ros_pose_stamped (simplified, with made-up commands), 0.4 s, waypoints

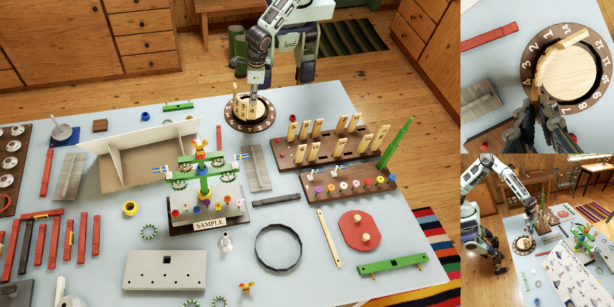R 482 -304 148, -1 0 -100, -97 23 1, 9. Base. Camera 1403 -585 1108, -57 12 -81, 20 98 0
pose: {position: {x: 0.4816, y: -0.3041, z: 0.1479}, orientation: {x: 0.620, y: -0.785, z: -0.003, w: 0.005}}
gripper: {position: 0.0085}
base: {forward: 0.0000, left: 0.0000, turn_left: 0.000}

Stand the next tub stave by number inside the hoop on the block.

pose: {position: {x: 0.4777, y: -0.3054, z: 0.1430}, orientation: {x: 0.619, y: -0.785, z: -0.003, w: 0.000}}
gripper: {position: 0.0000}
base: {forward: -0.0001, left: 0.0000, turn_left: 0.000}
